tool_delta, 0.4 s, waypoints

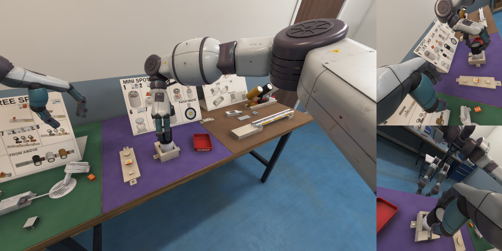R -95 336 456, -2 100 -1, 4 -1 -100, 48, tips 22 23 153, 34 91 154, 9 92 155. L -405 232 397, 0 100 -1, -41 -1 -91, 58, tips 21 -19 153, 33 -97 154, 9 -98 154. Base. Camera 1261, 0 56 83, 100 0 0

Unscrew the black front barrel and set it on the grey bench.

R498498499498502395485t500519497i499492498m500489497 L500500501500500500501t499501500i500499501m500500500 B500500500
